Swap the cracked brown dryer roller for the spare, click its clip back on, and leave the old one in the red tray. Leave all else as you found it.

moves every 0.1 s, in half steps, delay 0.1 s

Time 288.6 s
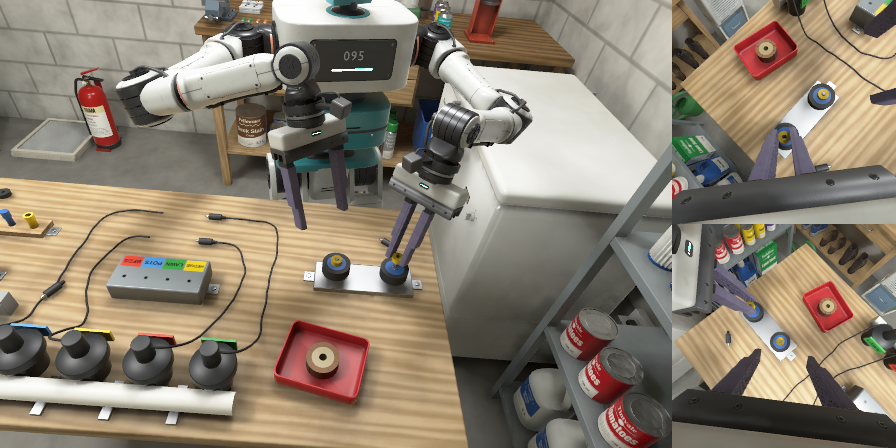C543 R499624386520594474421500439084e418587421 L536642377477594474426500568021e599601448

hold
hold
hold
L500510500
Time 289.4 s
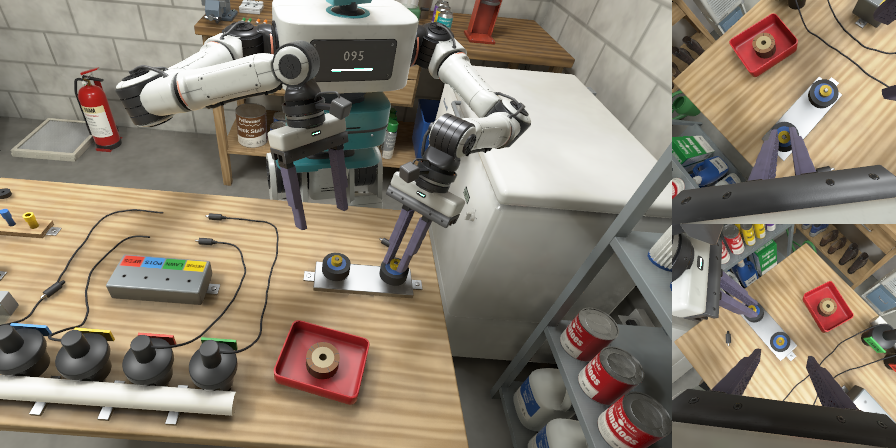C543 R499624386520594474421500439084e418587421 L536647377476594474426500568021e599604449

L500540500
L502542501
hold
hold
hold
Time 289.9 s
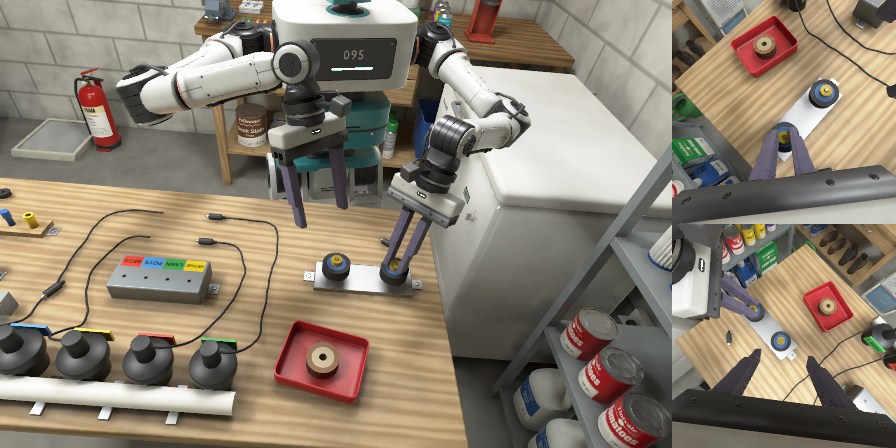C543 R499624387520594474421500439084e418587421 L536647377476593472426501568021e600605449

L500528500
L500516500
L500506500
L500496500
L500494500
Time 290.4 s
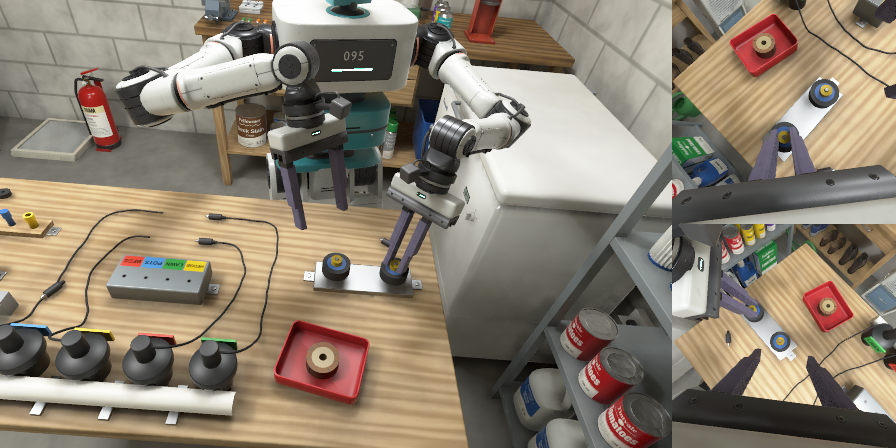C543 R499624386520594474421500439084e418588421 L536647377476594474426500568021e600604449

hold
hold
L500494500500500500519
hold
hold
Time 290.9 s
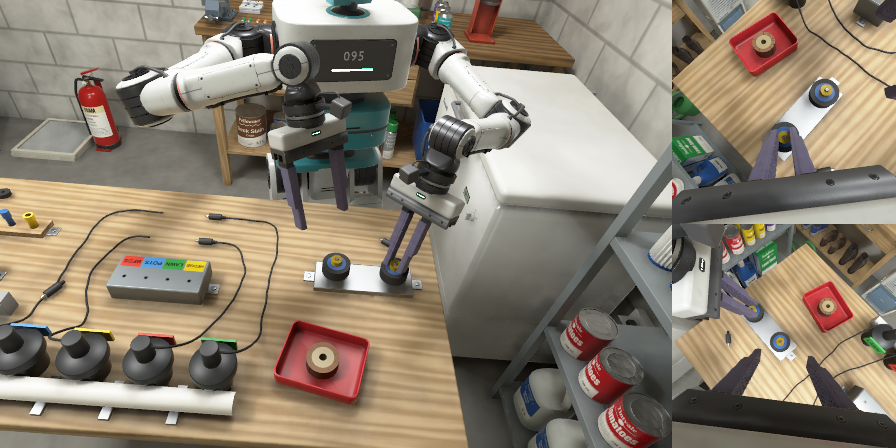C543 R499624386520594474421500439084e418587421 L536647377477594475426500568021e600604449

hold
hold
hold
L502488501
L500466500
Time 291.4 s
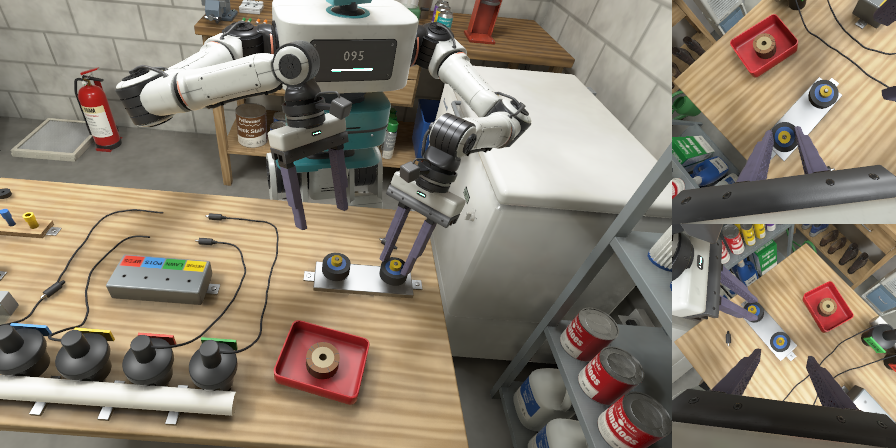C543 R499624386520594474421500439084e418587421 L536646377477594474426500568040e599604449

L502440505
L502420517
L506416531500500500530
L510428546
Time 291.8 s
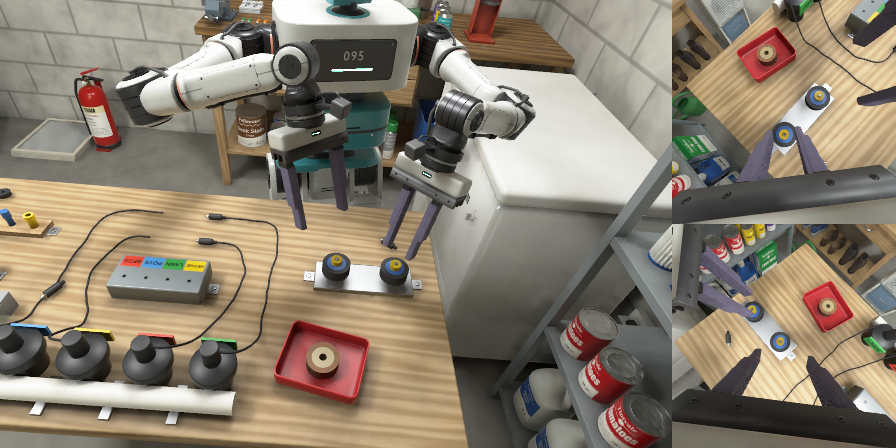C543 R499624386520594474421500439084e418587421 L536634379477594474426500567040e600597448

L511450547500500500539
L508474536
L504488522502500501540
L503494511
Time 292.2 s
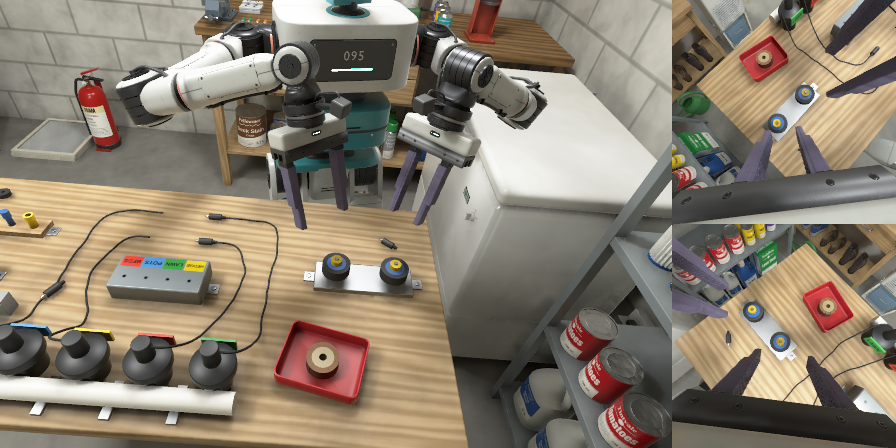C543 R499624386520594474421500439084e418587421 L538622388477594474426501568055e605593450

L500498504
hold
hold
hold
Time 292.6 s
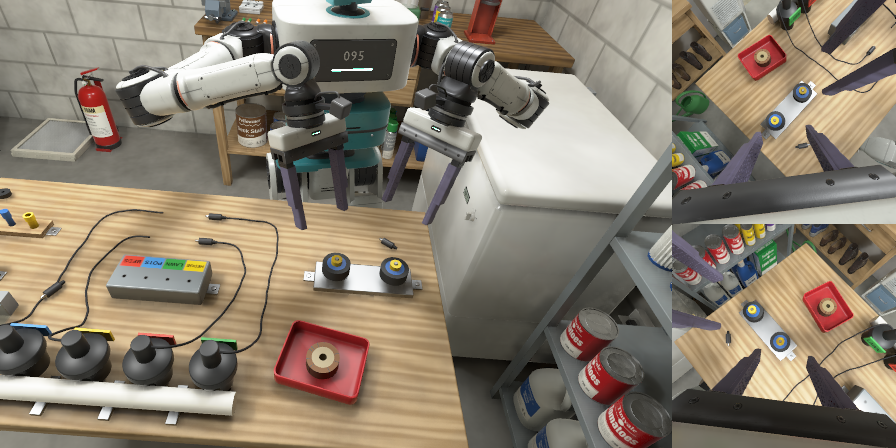C543 R499624386520594474421500439084e418587421 L538621390476594474426500567080e605593450

hold
hold
hold
hold
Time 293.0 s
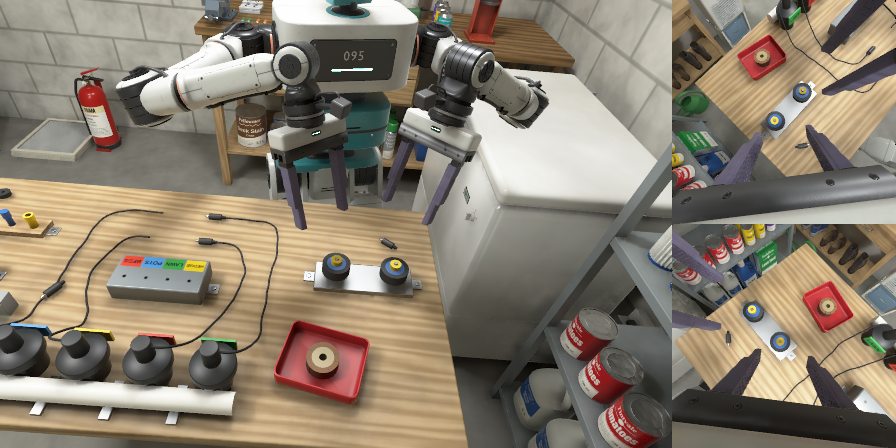C543 R499624386520594474421500439084e418587421 L538621390476594474426500568080e605593450

hold
hold
hold
hold
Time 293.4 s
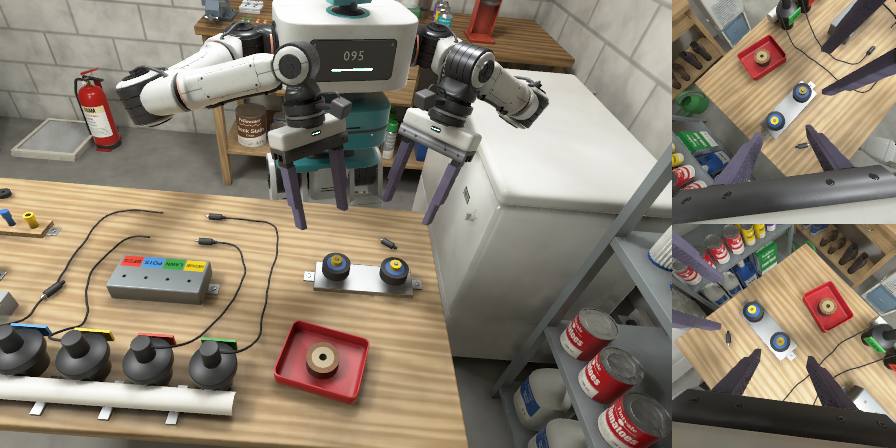C543 R499624386520594474421500439084e418587421 L538621390476594474426500568080e605593450

done
